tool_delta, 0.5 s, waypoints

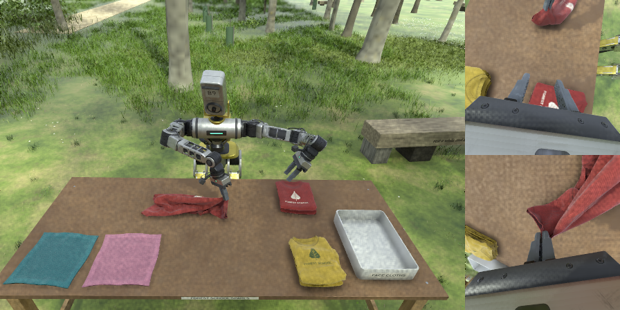R -12 942 1067, 29 94 -19, -58 33 74, 2. L 288 833 1112, -57 82 -9, -4 8 100, 51. Base. Camera 1803, 1 54 84, 100 -2 0

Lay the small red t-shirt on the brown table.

R454477591497495489498 L500500500500500500500 B500500500
